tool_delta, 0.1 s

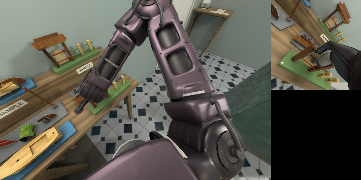R -199 382 248, 0 98 18, -69 -13 71, 0, tips 13 32 104, 21 45 106, 6 46 105, -8 36 47, -18 35 43. Base. Camera 1284, 0 81 59, 100 0 0

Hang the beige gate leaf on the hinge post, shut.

R500499503500500500499t502513495i498494498m499494498r500500500l500500500 B500500500
